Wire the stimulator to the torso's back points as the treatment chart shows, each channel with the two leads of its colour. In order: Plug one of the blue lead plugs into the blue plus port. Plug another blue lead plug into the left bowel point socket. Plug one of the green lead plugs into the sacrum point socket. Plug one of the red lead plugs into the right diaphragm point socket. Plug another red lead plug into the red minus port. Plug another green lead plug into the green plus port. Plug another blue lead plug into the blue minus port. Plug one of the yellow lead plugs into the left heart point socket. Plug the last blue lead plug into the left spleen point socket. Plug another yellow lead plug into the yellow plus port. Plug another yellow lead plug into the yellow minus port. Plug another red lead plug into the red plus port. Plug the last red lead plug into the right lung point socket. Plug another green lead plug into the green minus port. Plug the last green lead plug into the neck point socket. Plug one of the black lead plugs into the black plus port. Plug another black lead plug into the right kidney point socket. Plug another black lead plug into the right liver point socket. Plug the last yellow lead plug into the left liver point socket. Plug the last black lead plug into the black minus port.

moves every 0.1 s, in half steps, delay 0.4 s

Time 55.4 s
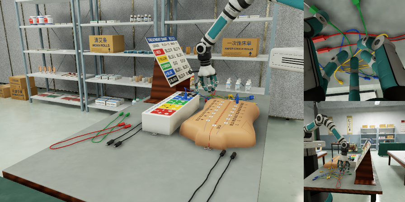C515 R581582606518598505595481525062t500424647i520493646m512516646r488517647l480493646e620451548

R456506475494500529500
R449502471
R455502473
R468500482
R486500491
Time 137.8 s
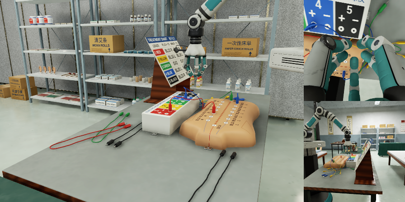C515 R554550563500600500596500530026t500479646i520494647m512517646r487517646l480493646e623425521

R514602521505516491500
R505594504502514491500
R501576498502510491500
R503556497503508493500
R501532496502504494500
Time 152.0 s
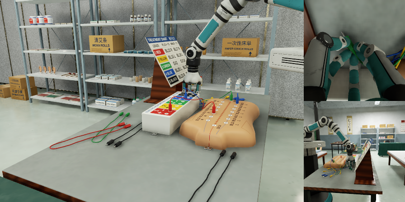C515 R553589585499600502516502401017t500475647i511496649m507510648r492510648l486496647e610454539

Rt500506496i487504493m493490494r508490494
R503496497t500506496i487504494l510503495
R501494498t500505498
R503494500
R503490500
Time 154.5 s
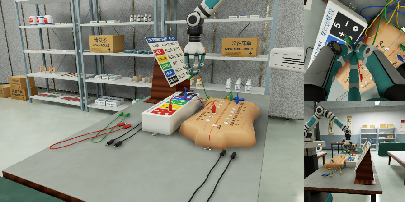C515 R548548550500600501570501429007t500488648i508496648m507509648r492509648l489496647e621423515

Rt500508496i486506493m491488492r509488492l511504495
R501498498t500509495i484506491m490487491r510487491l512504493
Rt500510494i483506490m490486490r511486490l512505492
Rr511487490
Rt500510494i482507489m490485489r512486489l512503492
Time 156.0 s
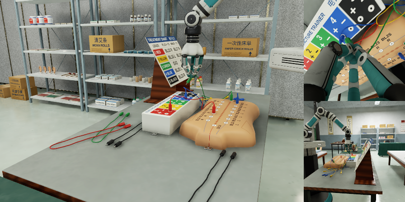C515 R544548539500600500582500443005t500488647i506497650m505508649r492507648l492498646e620422510

hold
hold
hold
hold
hold
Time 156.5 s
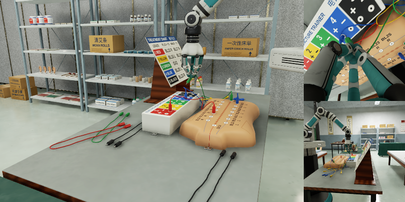C515 R544548539500600500582500443005t500488647i506497650m505508649r492507648l492498646e620422510

R495498478
R487498453500498500500
R479496431500496500500
R474498417500496500500
R472506410500494500500
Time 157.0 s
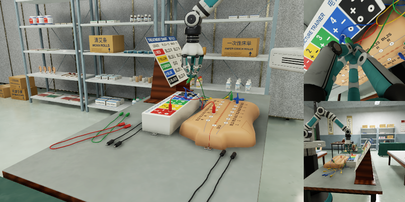C515 R544548537500600500582500443005t500488647i506497650m505508649r492507648l492498646e619422509

R472516410500492500500
R479532431499490502500
R488546457499490502500
R495544481
R501534493500496500500
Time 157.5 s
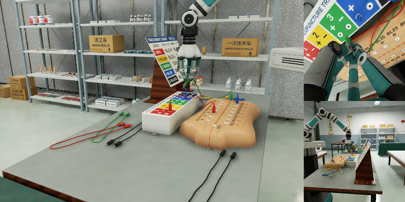C515 R536550515500600500585500447005t500488647i506497650m505508649r492507648l492498646e615424500

R503518500
hold
R503498500
hold
hold
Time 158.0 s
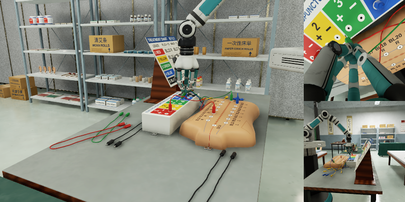C515 R534560509501600500588500452005t500488647i506497650m505508649r492507648l492498646e610429498

hold
hold
hold
hold
hold
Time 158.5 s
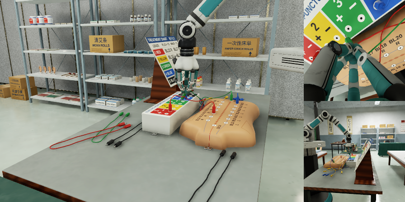C515 R534560509500600500588500452005t500488647i506497650m505508649r492507648l492498646e610429498

hold
hold
R503498500
R505500504
R507504511
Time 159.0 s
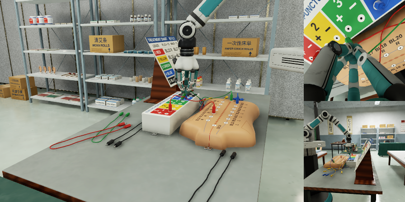C515 R534560509500600500588500452005t500488647i506497650m505508649r492507648l492498646e610429498

R507510513
R506512512
R505508507
hold
hold
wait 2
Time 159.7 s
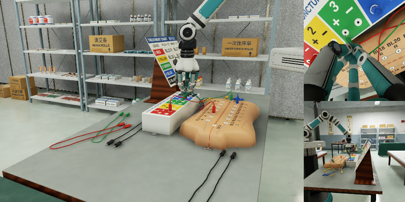C515 R535563512500600500588500452005t500488647i506497650m505508649r492507648l492498646e609430500

R502498501
R500500503
hold
R501500498
R503502497
R504506495
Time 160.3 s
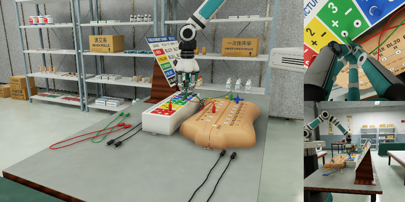C515 R535563513500600500588500452005t500488647i506497650m505508649r492507648l492498646e609430500

R501506498
R496504502
R490498502
R487496503
R483498502t500508496i486505493m492488493r510490493l508502496
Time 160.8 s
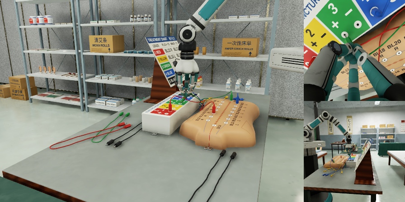C515 R535564512500600500588500452005t500488647i506497650m505508649r492507648l492498646e608431500

R482498503t500509496i485505492m491487492r511489492l509503495
R481500505t500510495i484505491m490486491r511488491l510503494
R481504505t500511494i483506490m489485490r513487489l512504492
R489508501t500512493i481506489m489483489r514486488l513504491
R500512500i482506490m489484490l513504492
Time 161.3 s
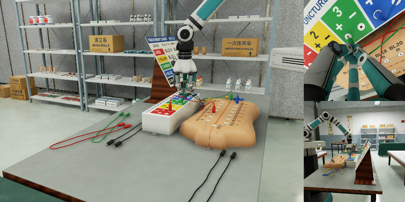C515 R532563513500600500588500452005t500488647i506498650m505508650r492507649l492498646e606433500

R503512500t500507496i489503494m493489494r510491493l507502496
R503518500i488504494m493488493r511490492
R503520500i489503494m493489493r510491493
R503520500t500508496i488504494m492488493r511490492l508503496
Rt500509495i486505493m491487492r512489492l509503495
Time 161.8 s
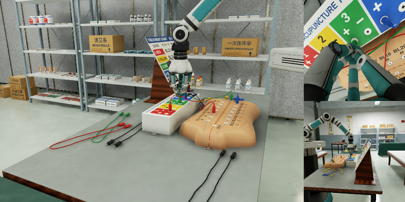C515 R528564514500600500588500452004t500489647i504499649m504507650r491507649l493498646e605435501

R504516498t500510495i485505492m490486491r513488491l510503494
Rt500511494i483506491m489485490r513487490l511504493
Rt500512493i481506489m488484488r514487488l512504492
Rt500513493i480507489m487483488r515486488l513505492
Rt500514492i479507487m487482487r515485487l514505491
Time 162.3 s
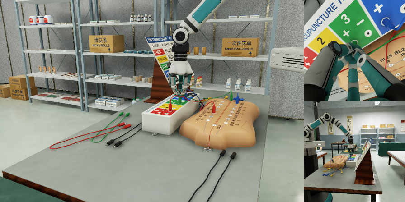C515 R528566514500600500588500452005t500488648i505498650m505507650r491506649l493498646e604436501

R504514498t500511493i483506490m489485489r513488489l511504493
R504512498t500502496i496502495m497496493r506498494l500500497
R504510498t500494499i511497498m505507497r499508498l490497501
R504508498t500492500i515496499m507510497r496511499l487496502
R506486499i521494499m508511498r496512500l485496503
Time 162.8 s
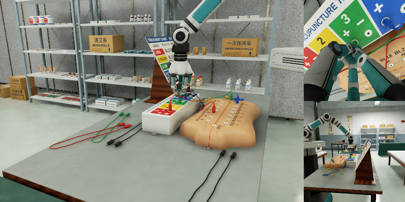C515 R528566514500600500588500452004t500488647i505498650m505507650r492506648l494498645e604436501

R507452501t500496500i512496498m507510498r496507500l492497501
R521428515499510502500i504498498m505508499r499502500l497499500
R543422535500524500500i498500499m503504500
R567442560500536500500m499499501
R586472578500548500500m498497501
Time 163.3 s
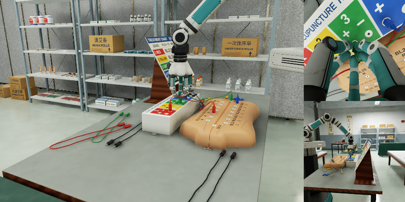C515 R528564514501600500588500452023t500480647i520494648m511515646r488516646l481494646e606434501

R594490587500554500500m498497501
R596496588500556500500
R599498588501556498500
R599500588501556498500
R599498588501556498500
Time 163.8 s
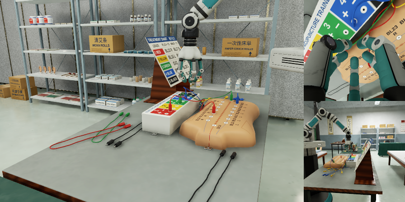C515 R544550528499600500568500427026t500480646i520493646m513518646r488517646l480493646e621421507

R599498588501556498500
R597498587501554498500
R597500587501554498500
R597500587500556500500
R599504588500556500500
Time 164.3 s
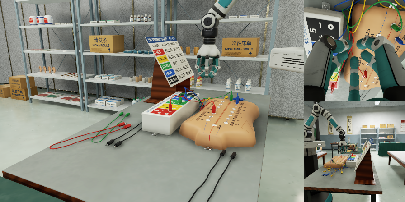C515 R571550553499600500521500402025t500480646i520493646m513517646r488517646l480493646e634415516

R594522584501554498500
R586550575501554498500
R572578564501556498500
R558598552501556498500
R544600541501554498500
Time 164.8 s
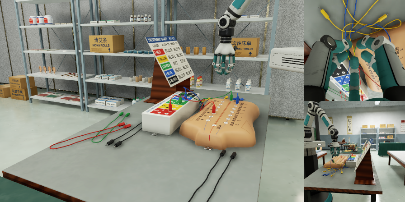C515 R597551577499600499469499405025t500480646i520493646m513517646r488517646l480493646e644415527

R537590530501554498500
R528572523503544500500
R520552516503530500500
R514530509502518501500
R507512503500506500500
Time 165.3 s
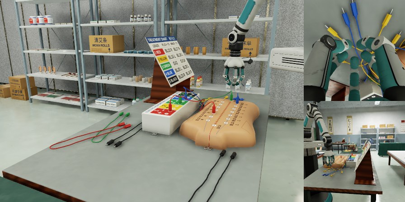C515 R614577593500600499422499438025t500480646i520493646m513517646r488517646l480493646e642429545

R503500500
hold
hold
hold
Rt500486500
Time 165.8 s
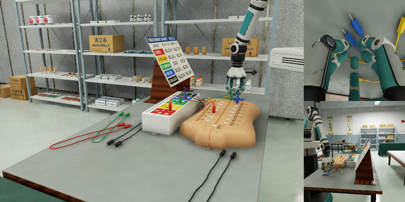C515 R617585596500600500413500451025t500480646i520493646m513517646r488517646l480493646e642434550

hold
Rt500486500
Rt500489500
hold
Rt500496500
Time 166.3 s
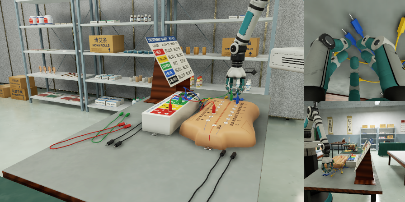C515 R617585596500600500413500450032t500470646i520493646m513517646r488517646l480493646e642434550

hold
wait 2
R502516501501502498500
R500532500503502497500
R500532500
R503524500
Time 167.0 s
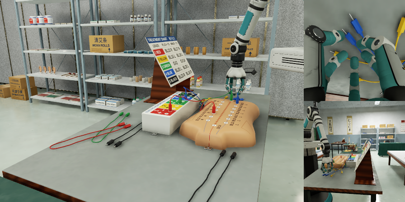C515 R617585596500600500413500450039t500459646i520493646m513517646r488517646l480493646e642434550

R504516498
R504512498
hold
hold
hold
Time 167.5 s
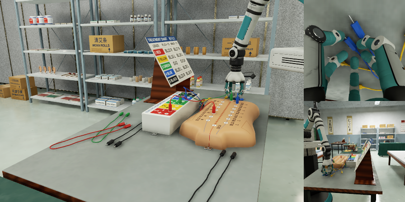C515 R617592596502600501413502451039t500459646i520493646m513517646r488517646l480493646e639440553

Rt500501500
Rm496494500r504494500
Rt500502500
Rm496495500r503495500
hold
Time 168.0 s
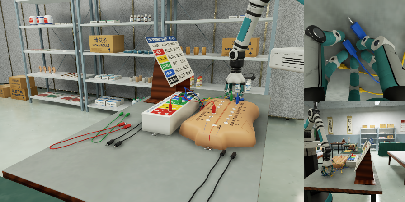C515 R617593596502600501413502451039t500459646i519494646m513517646r488517646l480493646e639440554

Rt500499499
Rt500498500
hold
hold
hold
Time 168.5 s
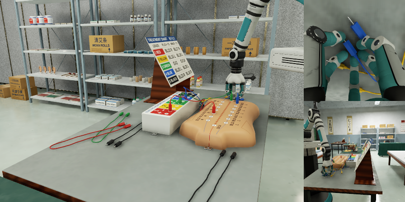C515 R617593596502600501413502451029t500461646i519494646m508512647r491512646l480493646e639440554

hold
R501484498
R501470498
R501476498
hold
R503498500
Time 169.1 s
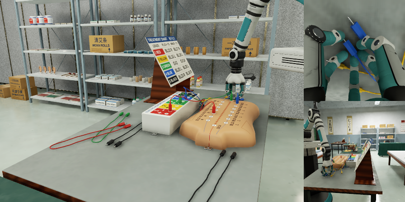C515 R617592596502600501413502451030t500459646i519494646m508511647r491511646l480493646e639439553

hold
hold
R501498498501500498500
R501498498503500493500t500503500i497501500m498497500r502497500l503501500
R500496497509500486500t500505500i496501500m497496500r503496500l504501500
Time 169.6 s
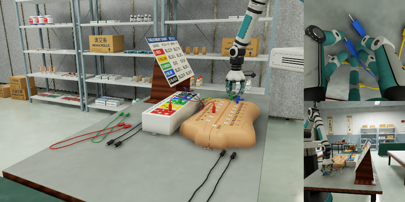C515 R617589596502600501413502451030t500459646i519494646m508511647r491511646l480493646e640437552

R498496496511500483500i496502500m497496500
R500496497510500482500t500505500i496502500m499499499r501500499l504502500
R500498497510500482500t500505500i496502500l504502500
R500496500511500483500t500505500i495501500l504502500
Rt500505500i495501500r500501500l505501500
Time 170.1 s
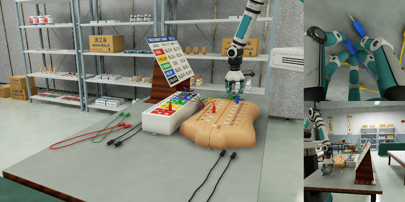C515 R617589596512599507414514451023t500464646i516495646m507509647r493509647l483494646e636437550

R501496498503500497500t500505500l501500499
Rt500505500i500500499l500500499
R501496498t500505500i500500499
R503494500t500505500
R503492500t500505500
